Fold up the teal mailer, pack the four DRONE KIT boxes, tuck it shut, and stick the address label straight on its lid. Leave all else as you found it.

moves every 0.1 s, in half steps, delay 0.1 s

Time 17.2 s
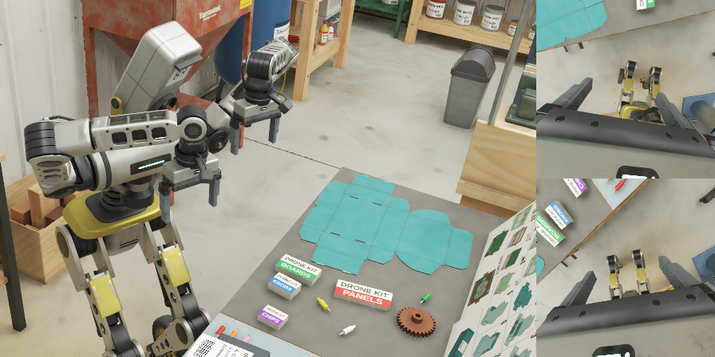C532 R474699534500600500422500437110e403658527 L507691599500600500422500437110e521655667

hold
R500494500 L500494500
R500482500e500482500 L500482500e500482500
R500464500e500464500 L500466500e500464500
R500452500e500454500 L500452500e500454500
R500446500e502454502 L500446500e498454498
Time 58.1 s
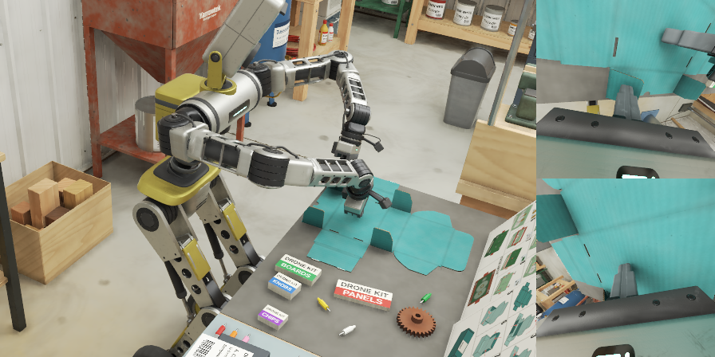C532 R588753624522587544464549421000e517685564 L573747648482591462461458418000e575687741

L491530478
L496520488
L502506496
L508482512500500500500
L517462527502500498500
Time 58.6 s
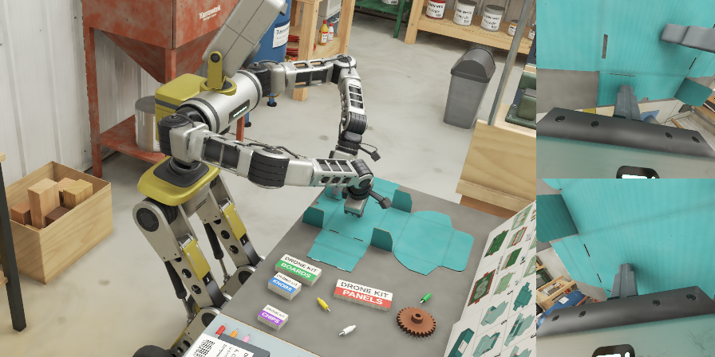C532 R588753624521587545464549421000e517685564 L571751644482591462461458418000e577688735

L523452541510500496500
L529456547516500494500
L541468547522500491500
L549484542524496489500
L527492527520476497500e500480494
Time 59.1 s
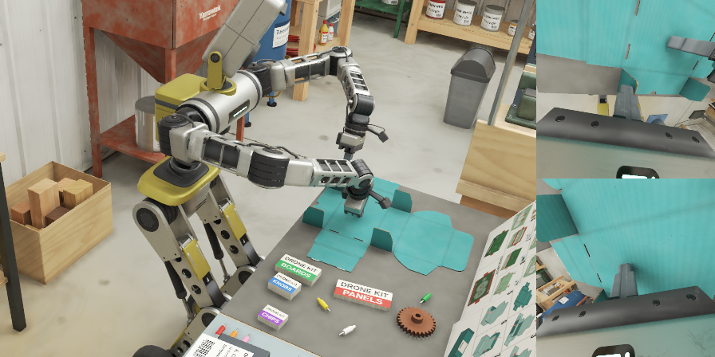C532 R588753624522587544464549421000e517685564 L579740656488596474459471414000e574683741

L496492512512454504500e498482498
L480492505510442508500e496480502
L478494503508440508500e498488498
L478494503508440508500e498488498
L478492503508440508500
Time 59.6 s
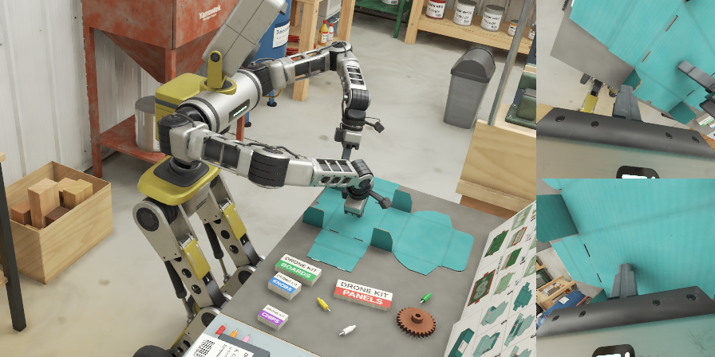C532 R588753624521587545464549421000e517685564 L576737658493598481502481402000e574679741

L478492503508440508500
L480492505508440510500
L480494505508440510500
L478494505508440508500
L476494503508440508500e498478490
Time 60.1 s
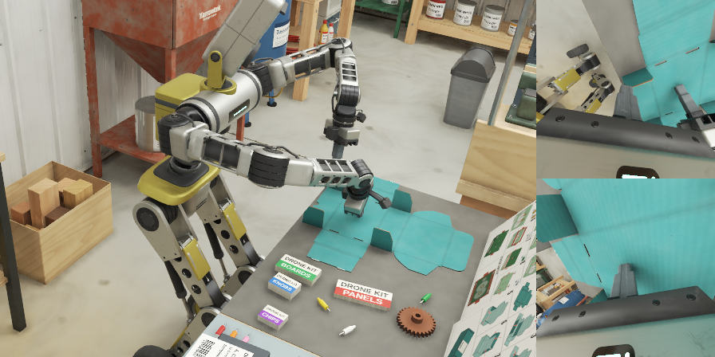C532 R588753624521587545464549421000e517685564 L570735660496599485555490417000e573676740

L478492503508440508500
L478492505508440510500
L480494505508444508500
L488496502506466506500
L498498500502488502500
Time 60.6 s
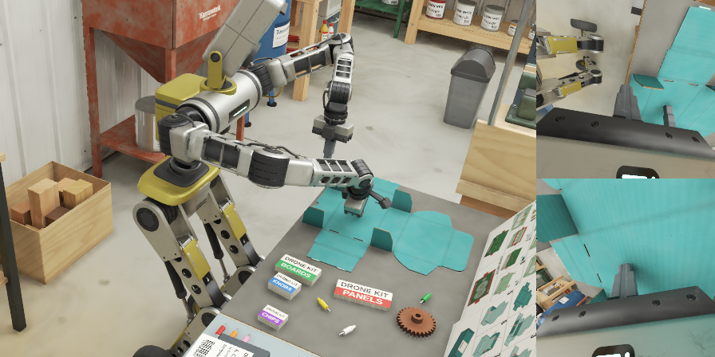C532 R588753624522587545464549421000e517685564 L564733661496599490589499455000e573671738

hold
L502502500
L502508498
L504538498500498502500
L504570496
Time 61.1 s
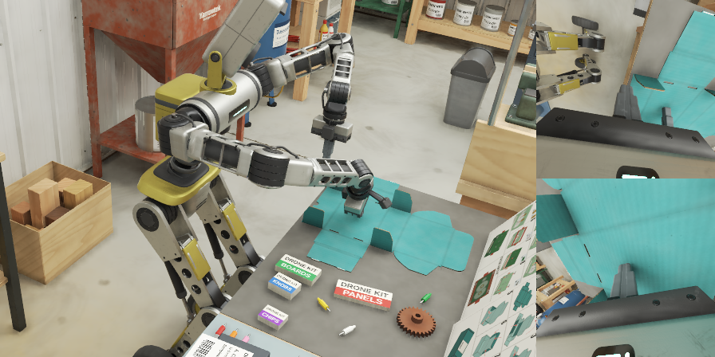C532 R588753624522587545464549421000e517685564 L564734660496599490590499457000e573671737

L504586496e513528484
L504582494500500500500e513524482
L512552494
L518522491
L514504494
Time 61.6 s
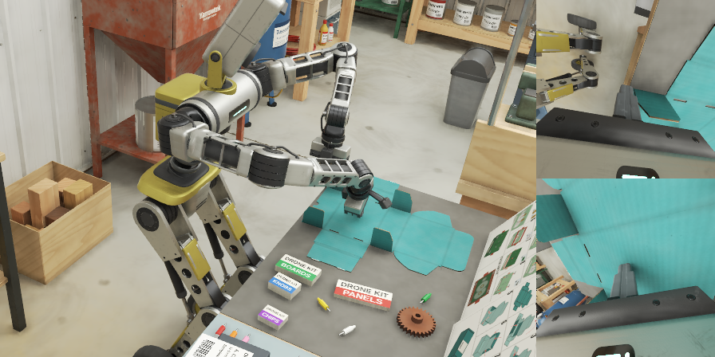C532 R588753624521587545464549421000e517685564 L565751659495599490591500458000e576677734

L506498498
L508480496
L512458494
L522450489
L532452487
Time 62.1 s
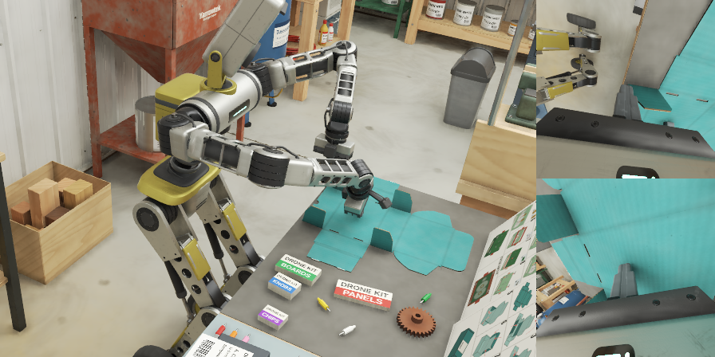C532 R588753624522587545464549421000e517685564 L567745658495599490591500458000e576676733

L545460479
L555468472
L565484468
L567500468e509500468
L561520472e509504468
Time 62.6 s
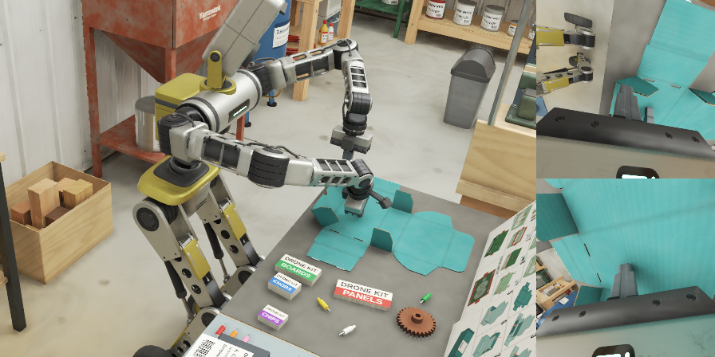C532 R588753624522587544464550421000e517685564 L579736653495599491591501458000e577673730

L553532476
R496526500498500504500 L543524483
L532514489
L520506493
L514500496500500498540
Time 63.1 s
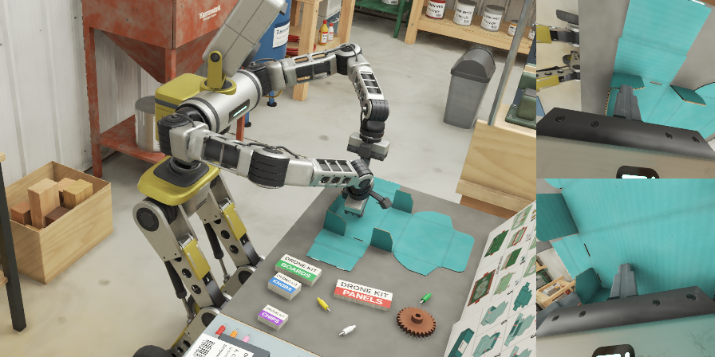C532 R588753624522587544464550421000e517685564 L589738648495599490591501458000e579674723

L526480487500500498540
L543464479500500500540
L571468466500500500536
L589486457500500502540
L595508453502500504532
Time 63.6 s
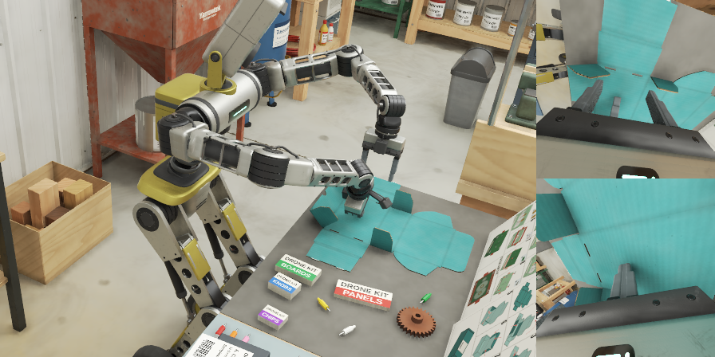C532 R588753624522587544464550421000e517685564 L602732642495599490591500458090e579673717

L587524457504500506500
L553522474
L520512491
hold
hold
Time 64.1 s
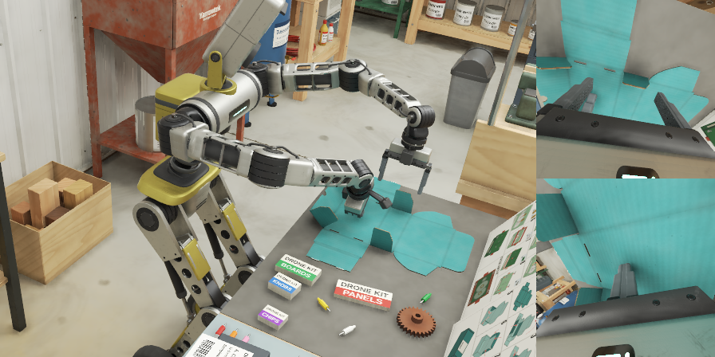C532 R588753624522587544463550421000e517685564 L616734636492599492591504458108e581678700

hold
hold
L504504500
L506504500
hold
hold
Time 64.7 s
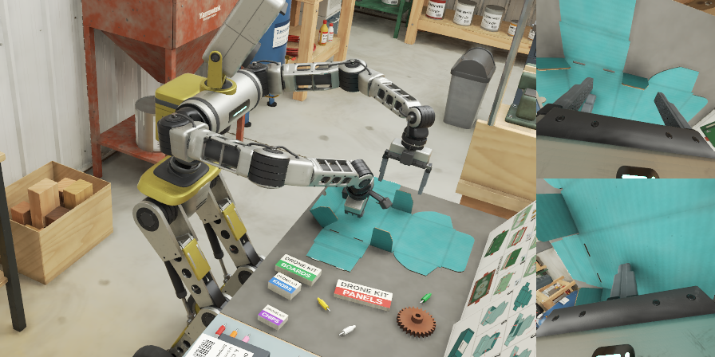C532 R588753624522587544463550421000e517685564 L616735636492599492591503458108e581678700

hold
L502534498
L502564498500502500500
L504578500
L504570500e504526494
L494548502
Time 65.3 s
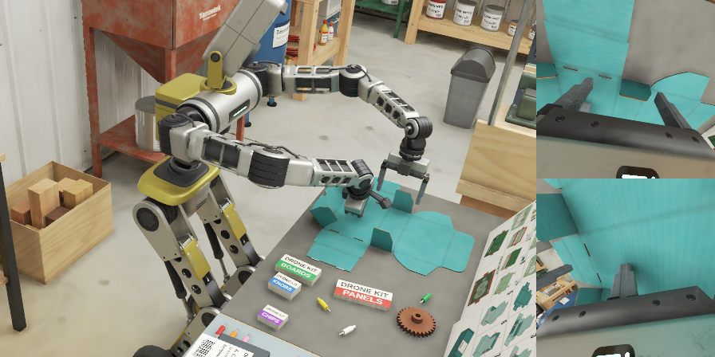C532 R588753624522587544463550421000e517685564 L616745636492599492590503457108e581683700

L486520504
hold
L496498504
L494482504
L488460506502502504500
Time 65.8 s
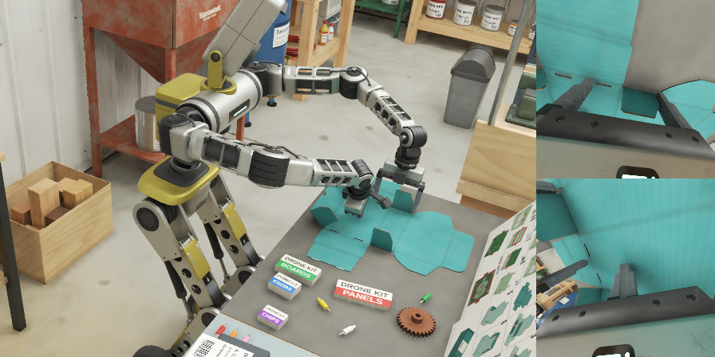C532 R588753624522587544463550421000e517685564 L615751636493599492590502457109e582684702

L478450511504502508500
L468450515504502512500
L455456521508502516500
R496526500 L445464528511502520500
R504504498500500500510 L516512494498500496500
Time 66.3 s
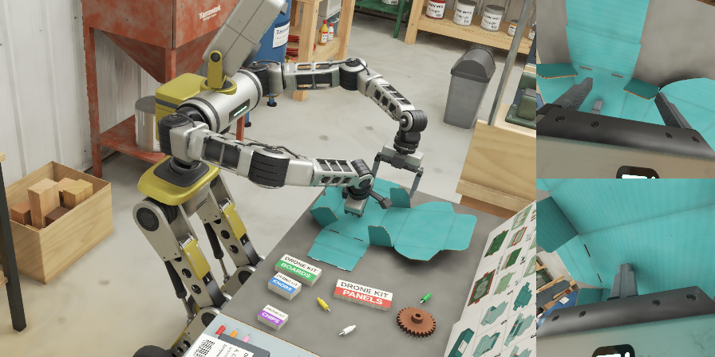C532 R588753624522587545464550421000e516685564 L611739638490599493590506457109e581678705

R504502498500500500505
hold
L498498500500500502500
hold
hold
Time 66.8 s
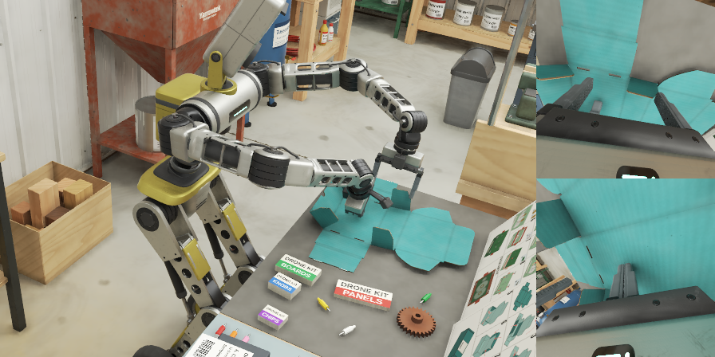C532 R588752624522587545464550421000e516685564 L611739638490599492590506457108e581679705

R498508500 L502504498
R498518500498496502500 L512516494500496498500
R498526500496494504500 L522528491500492496500
R498528502 L518538493
L508540498
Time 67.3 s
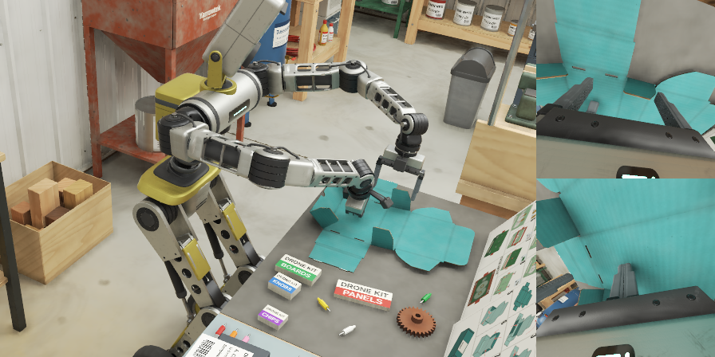C532 R588752624521587545465549420000e517686565 L613742637492599492591504459108e581681703

R498526500498498502500 L496520502
L488496506
L484472508500500502500
L476464511502500506500
L466464515504502512500
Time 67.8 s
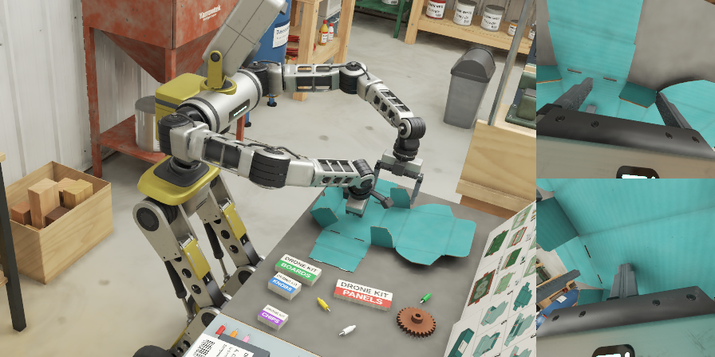C532 R588753624520587545465549420000e517686565 L612744638492599492592504460109e581681705

L463468517506502516500
L474482513
hold
hold
L498504502502500504500
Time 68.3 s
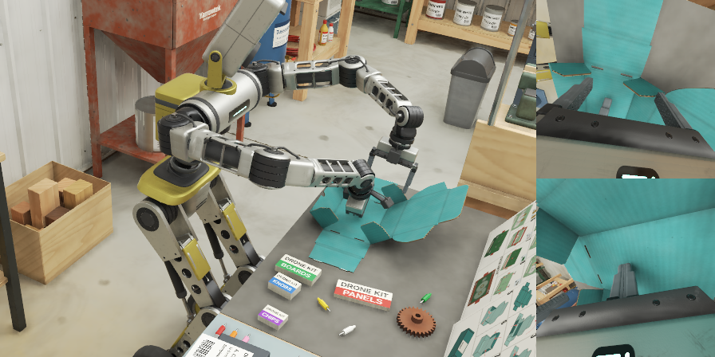C532 R588753624520587545466549420000e517686565 L606737640486599494591510460109e581678708

L494502502
L478496509504500508500
L463488517506502512500e496486514
L453494523506502512500
L451504524
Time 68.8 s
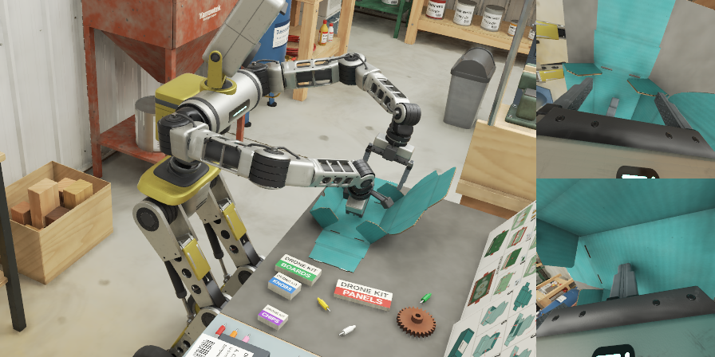C532 R588753624520587545466549420000e517686565 L601734642482598496590515459109e581676709

L453516523502500508500
L457524521
L463526519502500504500
L470524515502500500500
L478526513500500494500
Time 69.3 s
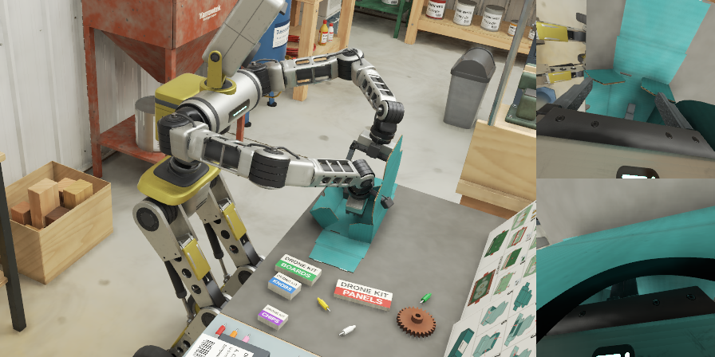C532 R588753624520587545466549420000e517686565 L591736647482598495590514459109e580676717

L484528508498498490500
L494524504500500500500
L508518500504500512488
L516516496506502514500
L518516493506500510478
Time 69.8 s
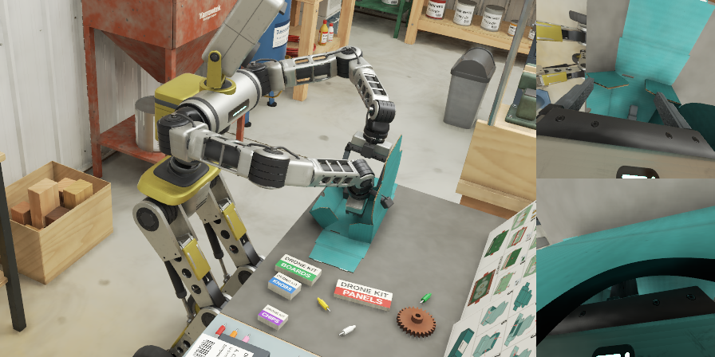C532 R588753624521587545466549420000e517686565 L589737647486599493591510460097e580676721

L518520493504500506500
L520522493502500500487
L522524493498500496500
L518526493498500492488
hold
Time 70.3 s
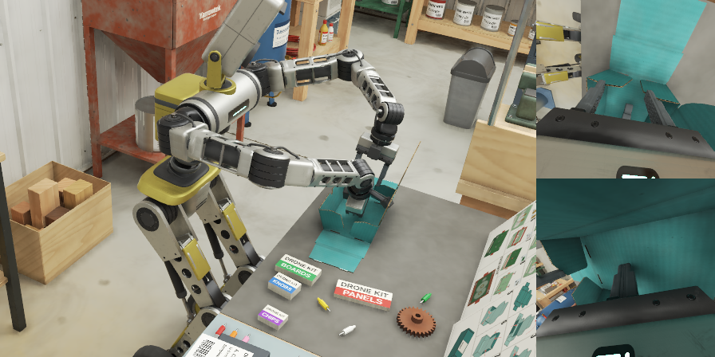C532 R588753624521587544466549420000e517686565 L593737646484599494591512459058e580677717

L506524500500500496491
L508526500498500494500
L512526498498498492493
L512526498498498494500
L512524498498500496500
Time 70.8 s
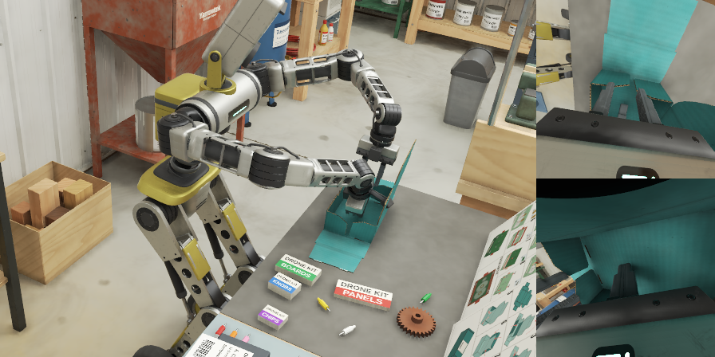C532 R588753624521587545466549420000e517686565 L595739645490599492591506460039e580677718

L512524498500500498500
hold
hold
L500522504509502518500
R498518500 L492522506515502532500
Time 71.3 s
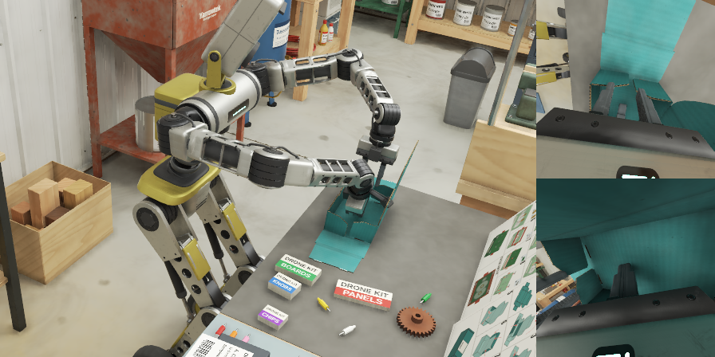C532 R588753624521587544466549420000e517686565 L595739645491599492591505460039e580677718

R494478492 L494522504513502526500e505512468
R489432482 Le502502484
R485398470498500502500 L502520502502500502500
R479400459496498502500
R468434429490498506500
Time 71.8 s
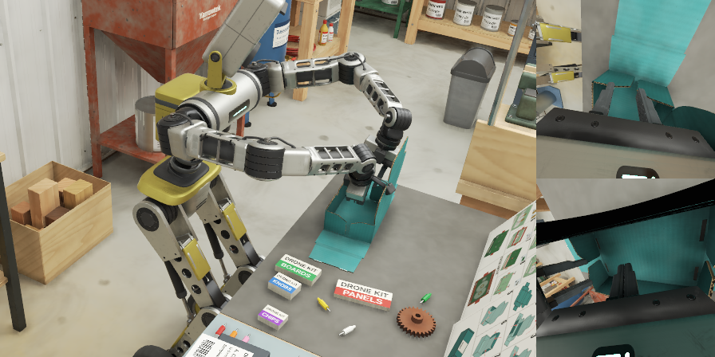C532 R586737619519588543465547419000e514679562 L594739645476597498589521459039e581677713

R457470399486500508500e449468462
R450492385482500509500e445476460
R448500382482500509500e445484462
R448510384480500511500e449490468
R450522383476500513500e457496473
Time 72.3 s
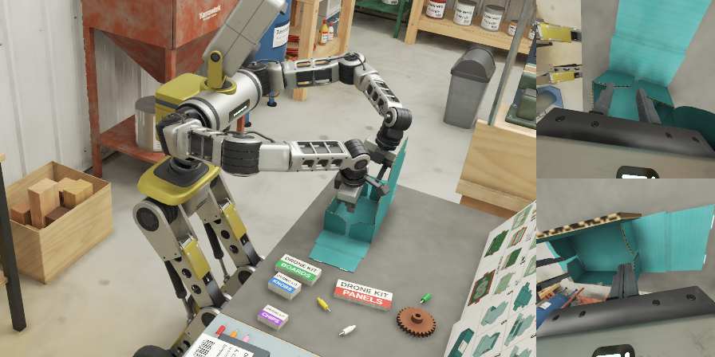C532 R574731592514594531463534413000e500671552 L594739645476597498589521459039e581677713

R455544393472500513500e469500481
R459562401470500515500e482504489
R461574407468500515500
R465572415470500515500
R478546449480500509500
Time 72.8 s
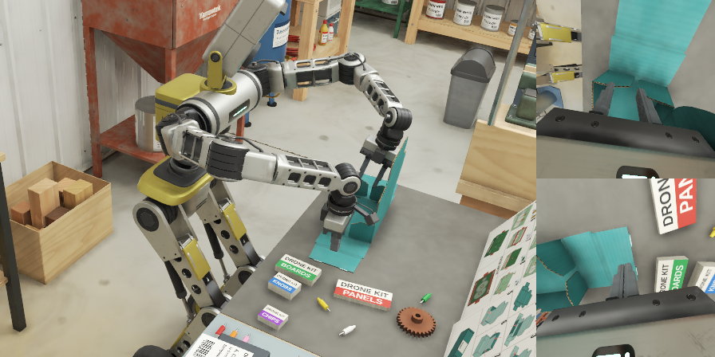C532 R562744565503600505461506408000e493672547 L594739645476597498589521459039e581678713

R495518480
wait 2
R502502502
hold
R502510500
R500528500
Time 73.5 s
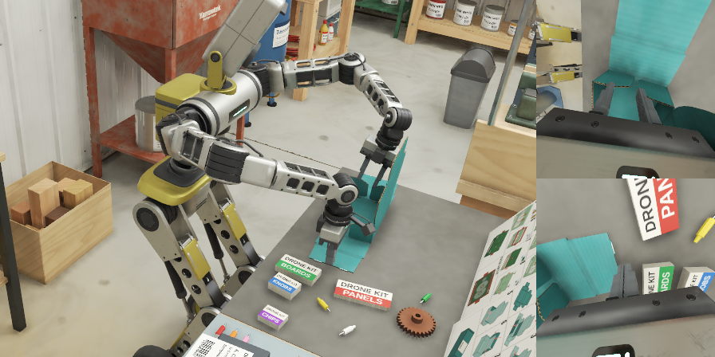C532 R560748560500600499461499408000e493673546 L594739645476597498589521459039e581678713

R500536502
R500532502
R504520506
R506510512
R508510514
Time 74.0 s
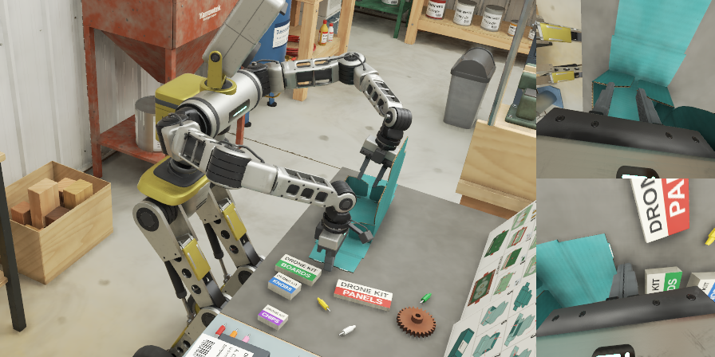C532 R560754561500600499461499408000e494676546 L594739645476597498589521459039e581677713

hold
R506498510
R506476512
R508458512510500498500e488482498
R511456518524500489500e476490489
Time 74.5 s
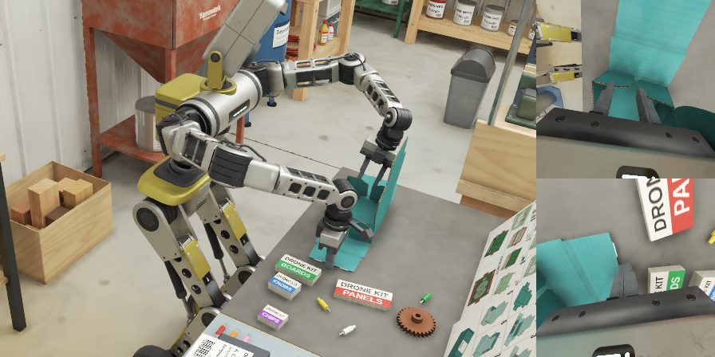C532 R561753562500600499461499408000e495675547 L594739645476597498589521459039e581678713

R513462522532500485500
R513464526535500483500
R515466530537500483500
R517470533538500485500
R519476535538500485500
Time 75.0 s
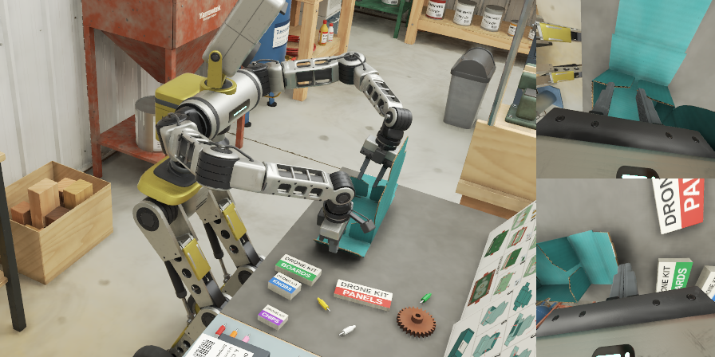C532 R563741567511596524462527411000e487676543 L594739645476597498589521459039e581677713

R519480539535500483500
R517498531529502479500
R511524518519510475500
R504542508511516472500
R504548504505518472500
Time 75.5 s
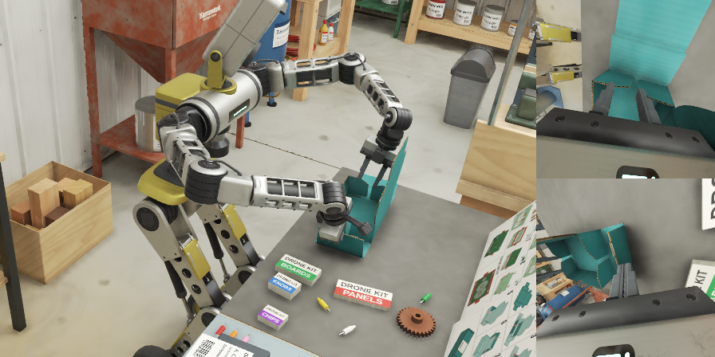C532 R566739575528583548467555423000e481683539 L594739645476597498589521459039e581677713

R504542504503518472500e458518489
R502540504501518474500e466514493
R504524508501514480500e474512495
R506496512502508488500
R508476512504504494500
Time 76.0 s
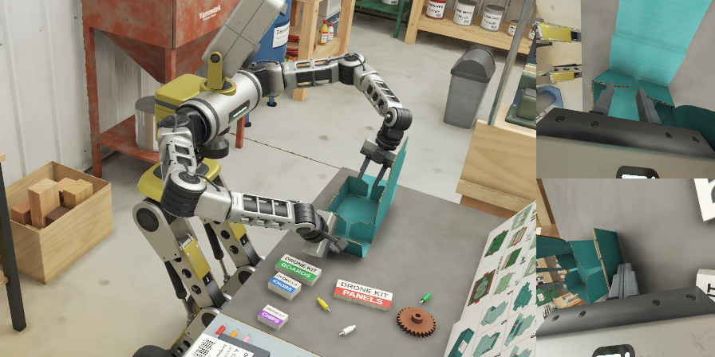C532 R566749576554572544470565430000e470689536 L594739645476597498589521459039e581678713

R510476512
R512482512504500498520
R516484513506502496500
R519486517508502494532
R521486521508502494500
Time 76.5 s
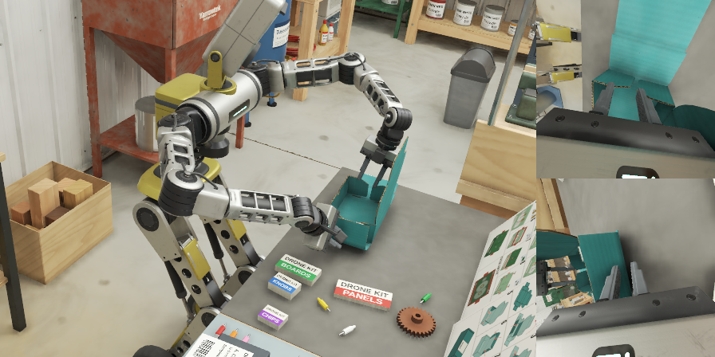C532 R568744578558568545471569434020e469688536 L594739645476597498589521459039e581677713

R519490519506502496515
R512496512504502498500
hold
hold
hold
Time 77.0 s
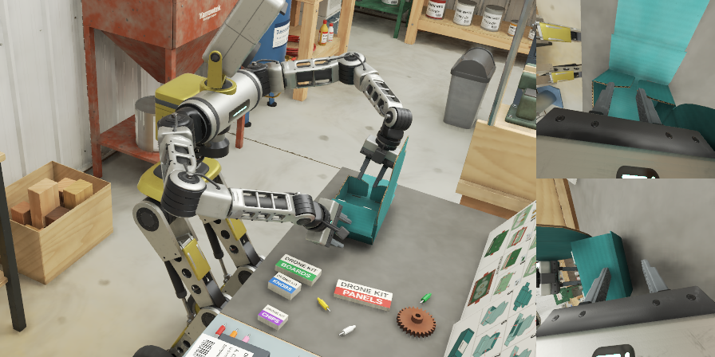C532 R571741582561563547473573437055e470688536 L594739645476597498589521459039e581677713

hold
R524496513500500498505
R543488531500502494500
R547486547498506494500
R540492551494510494500e557448520
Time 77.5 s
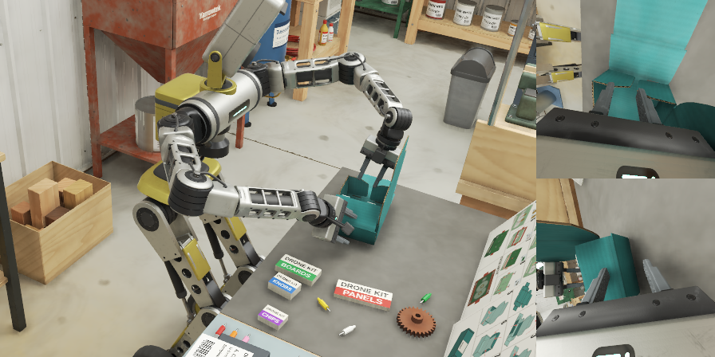C532 R575740585563561548475574438060e474688537 L594739645476597498589521459039e581677713

R529498545488508496500e561416532
R521500537482506501500e559412540
R515502534478506505500e549440536
R511504526472506507500e541466529
R508508514466506509500e539476527
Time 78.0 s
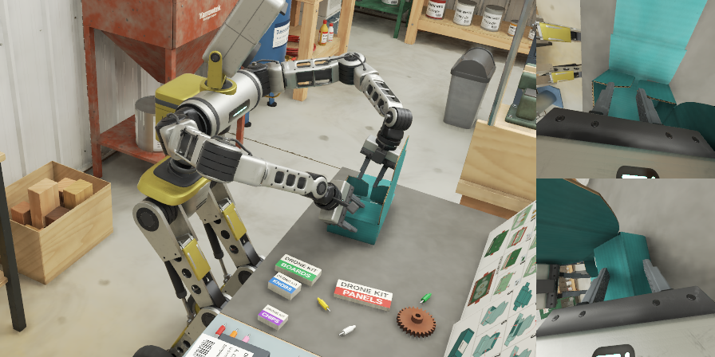C532 R581738597567566534472565429060e488671545 L594739645476597498589521459039e581677713

R508508508462504509500
R506510506462504511500
R504510504462504511500
R504512504462502511497
R504514502462502511500
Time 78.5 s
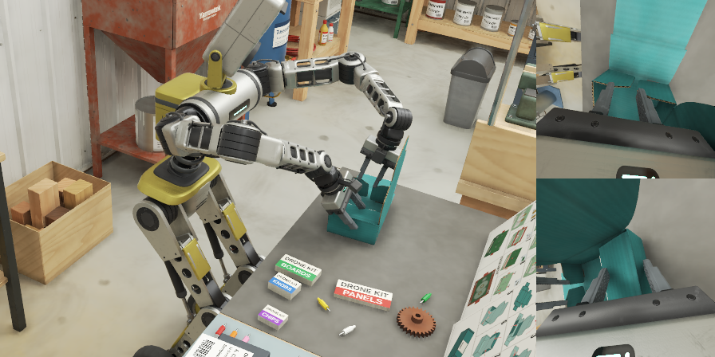C532 R582740600562578507465535413059e498664553 L594739645476597498589521459039e581677713

R502518500462502511500
R502518500462500511500
R502516500464500511500e541498547
R500524496474502509500e529514525
R498534492488502504489
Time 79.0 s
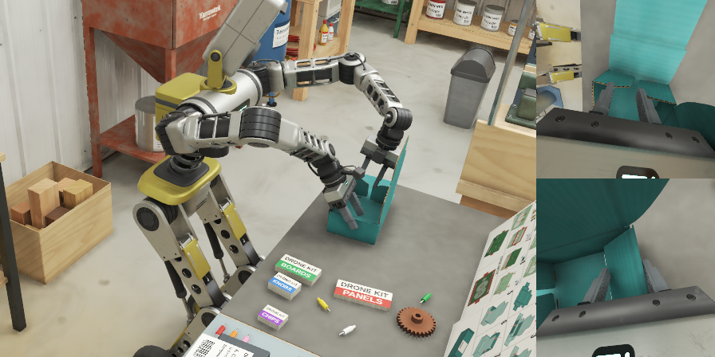C532 R582744600555581479463502407057e510660566 L594739645476597498589521459039e581677713

R498536486492500504500
R495530482488500506500e512518502
R496522488488500504500e510516500
hold
R502504498
